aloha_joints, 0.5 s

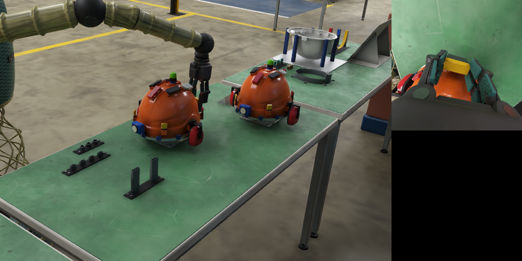R joints 108 -3 33 47 -35 -73 -21, 971 3 129, -6 -7 -100, 76 -65 1, 52. Torso joints 586. Base. Camera 949 -1878 875, 1 90 -43, 100 1 5
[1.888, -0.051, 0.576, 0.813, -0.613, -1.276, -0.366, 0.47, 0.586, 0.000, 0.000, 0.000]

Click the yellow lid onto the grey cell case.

[1.916, -0.030, 0.579, 0.870, -0.604, -1.229, -0.347, 0.38, 0.586, 0.000, 0.000, -0.001]
